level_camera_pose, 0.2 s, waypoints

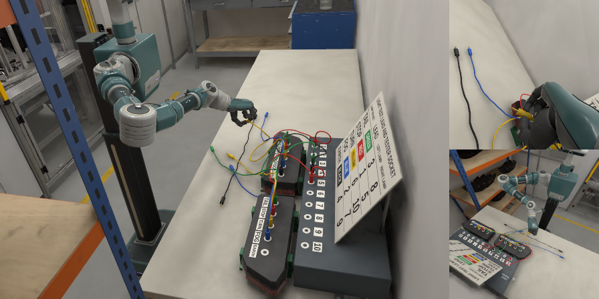R 28 658 1149, 30 95 -2, 86 -26 43, 0, tips 18 36 105, 19 57 107, 6 45 62, -10 44 55, -22 42 50. Base. Camera 788, -5 55 83, 100 10 0
R507665537530595498586474543000t500500500i500500500m500500500r500500500l500500500 B500500500

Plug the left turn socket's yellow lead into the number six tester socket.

R500657510542590491576471558000t502507498i502492496m500500501l501499500
